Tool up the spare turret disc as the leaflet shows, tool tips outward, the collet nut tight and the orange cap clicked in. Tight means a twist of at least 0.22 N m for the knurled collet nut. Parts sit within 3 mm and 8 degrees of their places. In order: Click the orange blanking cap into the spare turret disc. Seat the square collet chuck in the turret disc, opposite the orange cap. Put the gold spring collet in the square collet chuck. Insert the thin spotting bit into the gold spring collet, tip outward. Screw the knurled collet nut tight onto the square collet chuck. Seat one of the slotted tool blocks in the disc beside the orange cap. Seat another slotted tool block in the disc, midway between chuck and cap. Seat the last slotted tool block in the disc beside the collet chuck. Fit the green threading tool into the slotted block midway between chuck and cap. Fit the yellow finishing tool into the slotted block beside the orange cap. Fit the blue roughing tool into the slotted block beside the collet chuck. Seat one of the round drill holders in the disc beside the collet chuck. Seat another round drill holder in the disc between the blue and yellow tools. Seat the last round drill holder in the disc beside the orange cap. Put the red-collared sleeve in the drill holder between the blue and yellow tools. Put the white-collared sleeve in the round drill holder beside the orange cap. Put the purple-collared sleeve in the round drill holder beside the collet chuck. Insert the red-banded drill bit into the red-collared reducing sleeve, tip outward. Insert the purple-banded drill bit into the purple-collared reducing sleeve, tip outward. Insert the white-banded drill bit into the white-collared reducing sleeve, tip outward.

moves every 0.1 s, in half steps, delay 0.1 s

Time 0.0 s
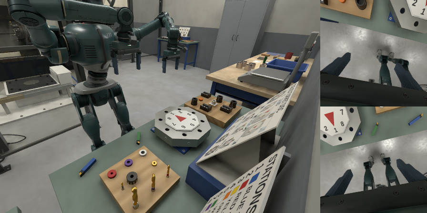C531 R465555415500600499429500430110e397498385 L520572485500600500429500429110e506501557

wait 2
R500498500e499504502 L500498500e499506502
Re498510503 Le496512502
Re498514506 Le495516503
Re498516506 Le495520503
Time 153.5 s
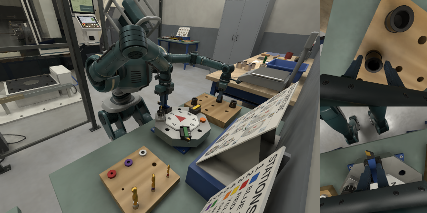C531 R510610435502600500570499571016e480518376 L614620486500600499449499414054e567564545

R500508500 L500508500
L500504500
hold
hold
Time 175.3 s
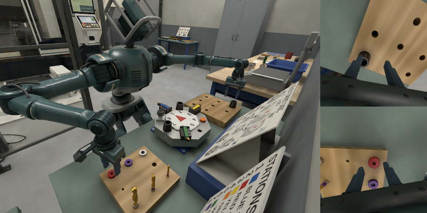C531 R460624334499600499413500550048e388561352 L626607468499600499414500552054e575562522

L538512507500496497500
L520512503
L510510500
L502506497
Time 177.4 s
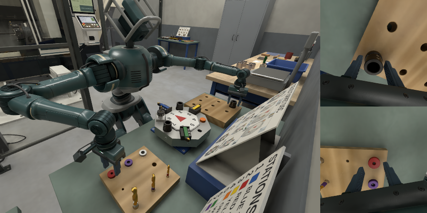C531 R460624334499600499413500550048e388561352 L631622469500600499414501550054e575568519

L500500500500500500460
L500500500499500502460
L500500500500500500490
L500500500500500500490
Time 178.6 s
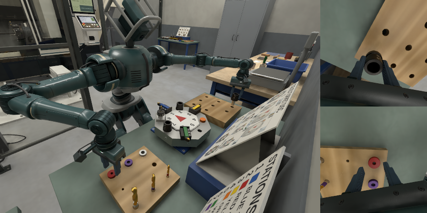C531 R460624334499600499413500550048e388561351 L626604463500600499408501540040e575561518

L415474417500450500500e500494477
L409480412500448500500e501492467
L409482412499448502500e502494456
L410482410499448502500e500498449
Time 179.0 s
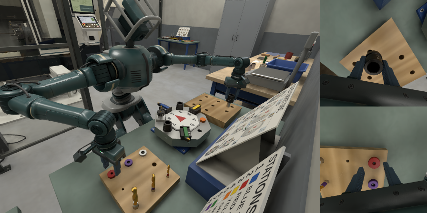C531 R460624334499600499413500550048e388560351 L610600447501600500400501508040e576560514

L412482412499448502500e497494439
L411482413500446500500e494492437
L411482413500446500500e491490428
L411480413499448502500e486488425
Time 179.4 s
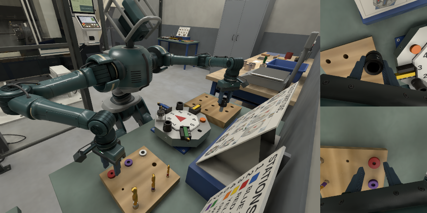C531 R460624334499600499413500550048e388560351 L589596425500600500407500464040e575558497

L412484414499448502500e481490418
L412482412498446499500e474486418
L411484413498446499500
L412490414500448500500
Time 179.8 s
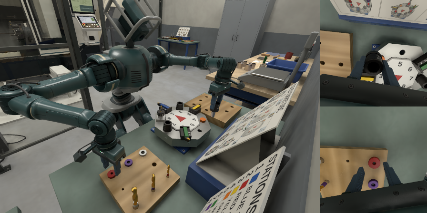C531 R460624334499600499413500550048e388561351 L572594408501600500424500435040e572557484

L422498422500454500500
L436514439500464500500
L457524458497478500500
L476524478497490500500
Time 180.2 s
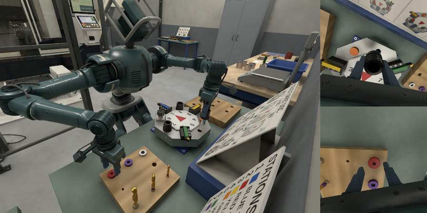C531 R460624334499600499413500550048e388561352 L557595393500600500447500415040e564556467

L491520493
L498514499
L500506500
hold
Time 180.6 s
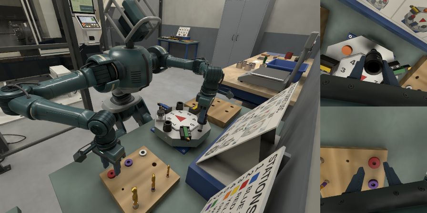C531 R460624334499600499413500550048e388561352 L555600391500600499449500414040e562559465

hold
L500506500502500501500
L498514499
L498518499503500500500
L500520500e500504500
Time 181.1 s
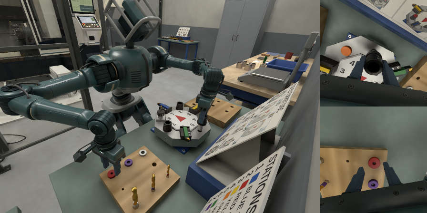C531 R460624334499600499413500550048e388561352 L555602390500600500449500414040e562560464

L500528500e502508504
L499536502e502516501
L499534502e502518504
L500524500
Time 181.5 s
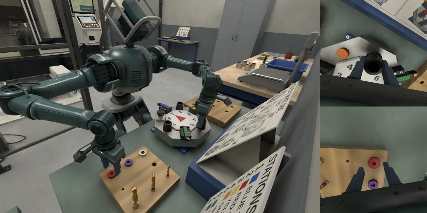C531 R460624334499600499413500550048e388561352 L555609390500600501450501414040e562564464

L500514500
L500508500
hold
hold
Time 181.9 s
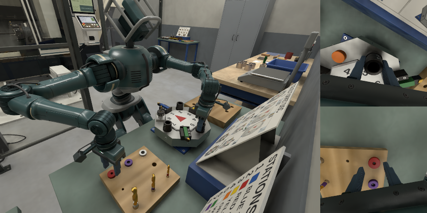C531 R460624334499600499413500550048e388561352 L555613390500600501450501414040e562565464

R496514499
R494526498
R496528499500502500500
R498522499
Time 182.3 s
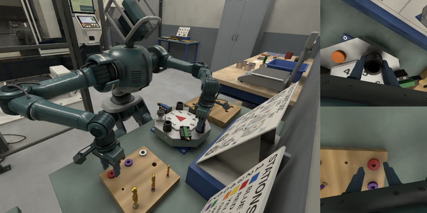C531 R459626334499600499413500550048e388561352 L555613390500600501450501414040e562565464

R500514500
R500508500
R500504500
hold
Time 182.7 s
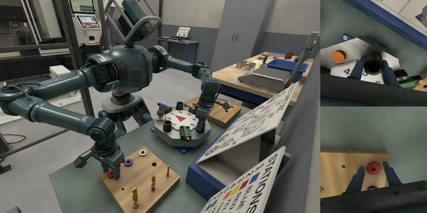C531 R459630334499600499414500551048e388561351 L555613390500600501450501414040e562565464

hold
R500500500500500500460 L500502500500500500513
R502500501500500500460
R502500501500500500460
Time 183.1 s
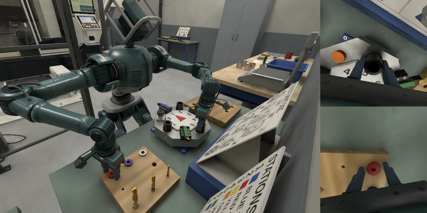C531 R459630334499600499414500551042e388561351 L555613390500600501450501414043e562565464

R500500500500500500467
R500496500 L499496502
R500478500 L500480500
R500456500 L502458501
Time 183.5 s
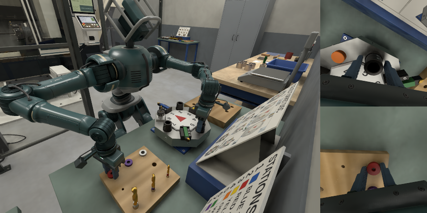C531 R459630334499600499414500551033e388561351 L555613390500600501450501414053e562565465

R502436501 L504442511
R506422505 L509436527500502500500
R523408516 L520444562500506500500
R542400531 L532454592500508500500e548482587
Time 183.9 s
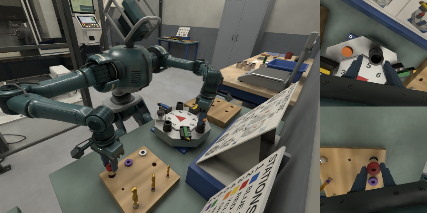C531 R460618334500600499414500551033e388561352 L556602393500600501449501414053e563560466

R563410553499498502500 L538464610500508500500e548476603
R579430568e573456466 L537470617502510501500e541470615
R587452577e586450469 L538474620502512501500e533480616
R591464585e594442475 L539470618502510501500e523482618
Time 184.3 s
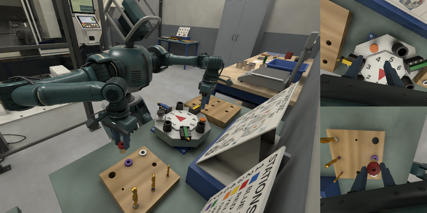C531 R472599344499600499414500550033e399553346 L563593415501600500443500418053e573555488

R590480592e602448481 L539472618502510501500e512476620
R589488594e608452489 L539472618502510501500e502480619
R588496598e614458499 L539472618502510501500e496494614
R585498601e617462507 L539474618502512501500e485502611
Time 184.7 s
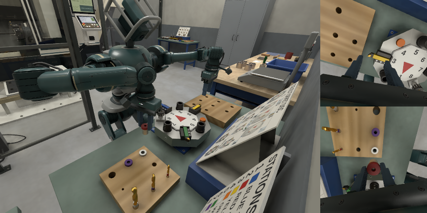C531 R492594364499600498413500550033e421541343 L570587441500600500437500422053e575551513

R581500603e617466517 L539474618502512501500
R577502605e618470528 L537472614500510500500
R575502608e617476537 L533478600500508500500
R571502610e615478548 L525486581502506501500
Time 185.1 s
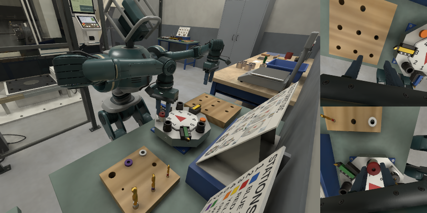C531 R509593386500600498413500550033e447534347 L578581466500600499431500428053e570552536

R569502612e610482557 L518496555
R565502614e606486566 L511504534
R561502616e598490573 L506508518
R557502615e588494578 L504508508
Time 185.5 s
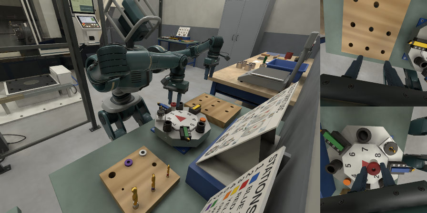C531 R523594411500600498413500550033e471529360 L582580479500600499429499430053e566553547

R547504601e573498576
R538506584
R526508557
R515510535
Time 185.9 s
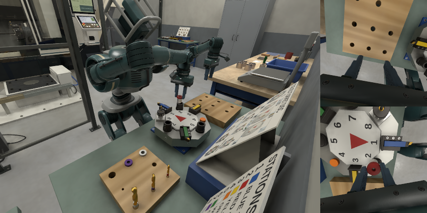C531 R533595433500600499413501550033e487529376 L582581480500600500429500429053e565554548

R508510516
R505508507
R503504502
hold
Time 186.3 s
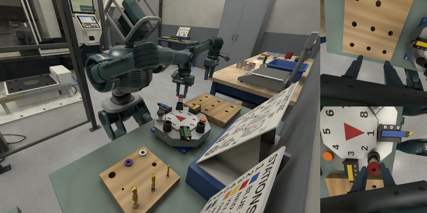C531 R535597438500600499413501550033e490530380 L582581480500600500429500429053e565554548

hold
hold
R498510499
R497518500500502500500
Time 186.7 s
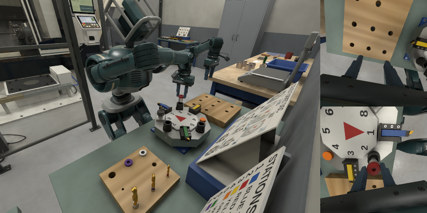C531 R535597438501600499413501550033e490530380 L582581480500600500429500429053e565554548

R497524500
R500526500
R500530500
R500530500
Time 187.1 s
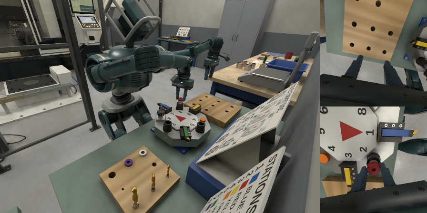C531 R535603438500600499414501551033e491532380 L582581480500600500429500429053e565554548

R500522500
R500512500
hold
hold
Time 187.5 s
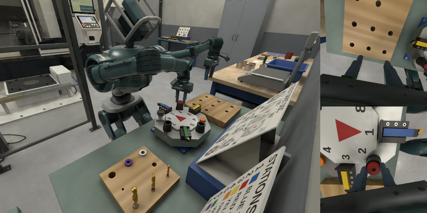C531 R535607438501600499414501551033e492535380 L582581480500600500429500429053e565554548

R500502500500500500515
hold
hold
hold
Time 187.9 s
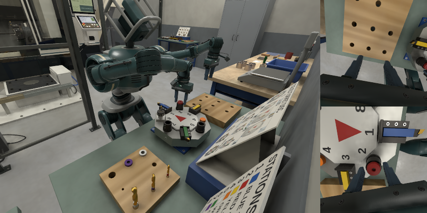C531 R535607438500600499414501551048e492535380 L582581480500600500429500429053e565554548

R500488500
R500470500
R496450492500494500500
R489434481500486500500
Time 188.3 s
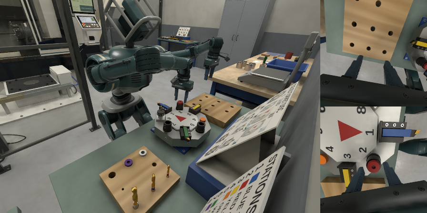C531 R535603438501600499414501550048e492533380 L582581480500600500429500429053e565554548

R477434461500478500500
R466446437500474500500
R453468414500470503500e434492432
R446486401500466503500e423504423
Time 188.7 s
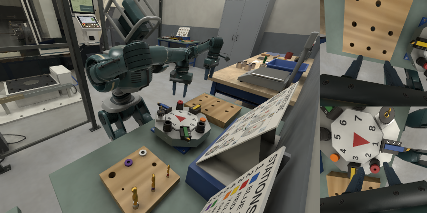C531 R529590427501600499406501535048e484529372 L582581480500600500429499429053e565554548

R440502396500466500500e414518421
R438514394500466500500e407528424
R437522396499464502500e404534434
R436526398499464502500e400536443
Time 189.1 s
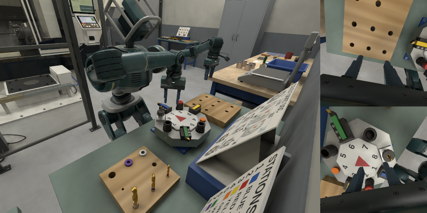C531 R517591405501600500400501510048e465532355 L582581480500600500429500429053e565554548

R435528399499464502500e395538452
R435530399500464500500e392540462
R434538404500466500500
R434544406499466502500
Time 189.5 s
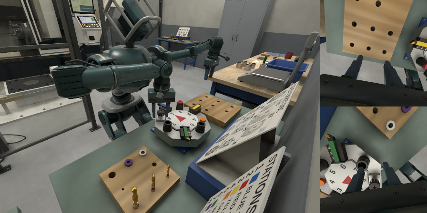C531 R503598383501600500401501483048e443540344 L582581480500600500429499429053e565554548

R439554413499464502500
R444566422500464500500
R453574440500470500500
R468572459499478502500
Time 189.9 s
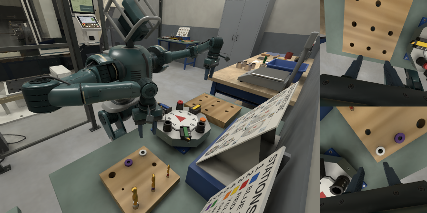C531 R490611365500600500409500459048e421551341 L582581480500600500429500429053e565554548

R485558478497486500500e483514502
R495542491
R497526498500498500500
R498516499
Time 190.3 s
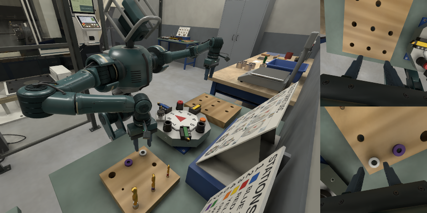C531 R486622360500600499413499451048e415555341 L582581480500600500429500429053e565554548

hold
R502502501
hold
R500500500
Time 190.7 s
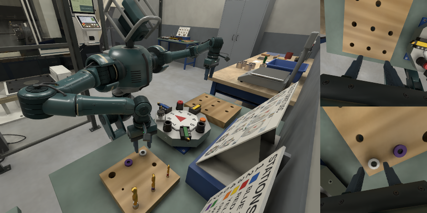C531 R486624360500600499413499450048e416556341 L582581480500600500429500429053e565554548

hold
R498506499
R500520497498500499500
R500528497
R500526500
